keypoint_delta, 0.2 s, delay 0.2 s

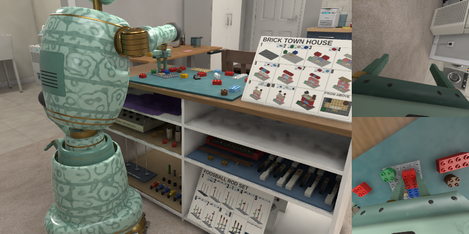R -86 328 1670, 1 100 0, 77 -1 63, 30. L -731 787 1410, -77 64 4, -58 -72 39, 110. Base. Camera 1148, 0 36 93, 100 1 0

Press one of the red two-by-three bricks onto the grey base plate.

R500501500522499520475499482 L500499500 B500500500
